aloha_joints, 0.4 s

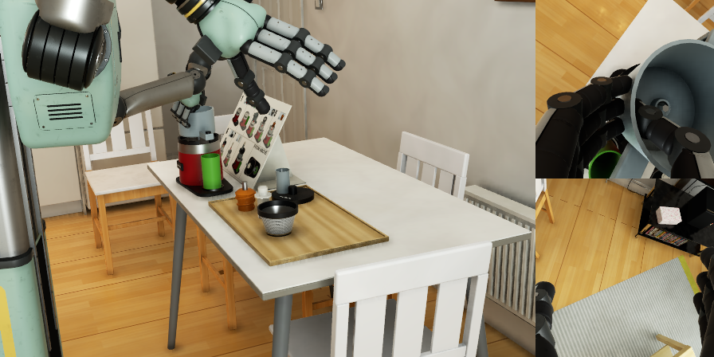R joints 160 -6 97 136 68 17 -167, 394 -462 529, 67 2 -74, 44 -81 38, 126, tips 0 -75 145, 23 74 147, 0 74 147, -23 74 147. L joints -10 46 34 86 41 -103 151, 277 825 234, -26 51 -82, 72 67 19, 0, tips 0 9 145, 23 -2 146, 0 -6 146, -23 -5 147. Torso joints 809. Base. Camera 238 -1326 680, 13 95 -30, 99 -15 -5
[-0.169, 0.808, 0.591, 1.510, 0.722, -1.800, 2.634, 0.00, 0.000, 0.009, 0.145, 0.023, -0.002, 0.146, 0.000, -0.006, 0.146, -0.023, -0.005, 0.147, 2.801, -0.099, 1.694, 2.378, 1.180, 0.296, -2.918, 1.00, 0.000, -0.075, 0.145, 0.023, 0.074, 0.147, 0.000, 0.074, 0.147, -0.023, 0.074, 0.147, 0.809, 0.000, 0.000, 0.000]

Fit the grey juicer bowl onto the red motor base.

[-0.161, 0.792, 0.583, 1.497, 0.728, -1.774, 2.635, 0.00, 0.000, -0.013, 0.132, 0.023, 0.004, 0.144, 0.000, 0.003, 0.141, -0.023, 0.009, 0.140, 2.801, -0.098, 1.693, 2.378, 1.180, 0.296, -2.919, 1.00, 0.000, -0.075, 0.145, 0.023, 0.074, 0.147, 0.000, 0.074, 0.147, -0.023, 0.074, 0.147, 0.809, 0.000, 0.000, 0.000]
